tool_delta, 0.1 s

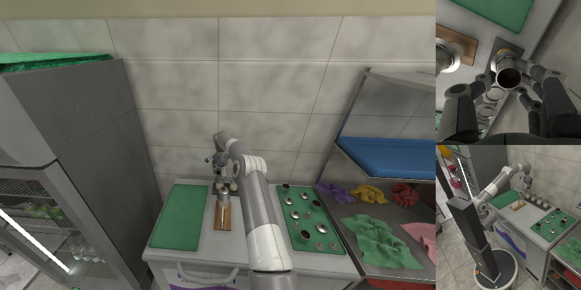R 17 742 820, -1 100 8, -27 -7 96, 47, tips 0 -35 175, 30 21 178, 0 35 178, -30 9 178. Base. Camera 901, 0 54 84, 100 0 0

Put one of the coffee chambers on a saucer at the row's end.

R499500504500500500485t500509498i500493498m500495499r500499500 B500500500
